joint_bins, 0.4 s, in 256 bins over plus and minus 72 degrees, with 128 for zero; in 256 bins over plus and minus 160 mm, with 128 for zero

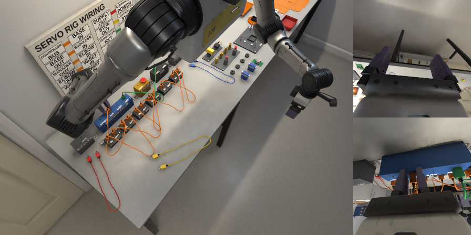R joints -31 41 -111 82 -64 -83 142, -288 -281 861, 38 0 -92, 0 100 0, 22. L joints 11 25 -32 104 27 -99 36, 403 198 944, 0 0 -100, 0 -100 0, 94. Torso joints 571. Base. Camera 339 -540 1760, -32 40 -86, 79 61 0

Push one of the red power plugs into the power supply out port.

129 133 128 139 132 132 125 59 128 128 128 128 128 128 128 255 128 128 128 128
